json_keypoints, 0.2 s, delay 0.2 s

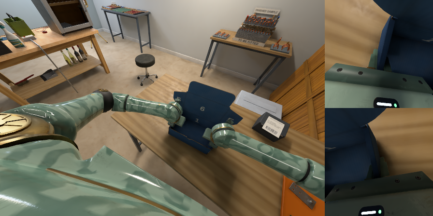R 460 -94 19, 37 -3 -93, -6 -100 1, 9. L 472 125 19, 37 -2 -93, -4 -100 0, 9. Base. Camera 123 35 592, 56 29 -78, 46 -89 0
{"right": {"points": [415.9, -91.0, 130.8, 460.7, -79.7, 19.1, 458.9, -109.0, 19.3]}, "left": {"points": [426.8, 127.4, 130.4, 471.2, 110.7, 19.2, 472.5, 140.0, 19.2]}, "base": [0.0, 0.0, 0.000]}

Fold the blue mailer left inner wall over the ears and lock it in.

{"right": {"points": [421.5, -90.0, 157.9, 458.0, -69.8, 43.0, 455.2, -116.0, 43.3]}, "left": {"points": [431.6, 128.2, 156.4, 466.8, 103.1, 42.0, 469.0, 149.3, 41.9]}}
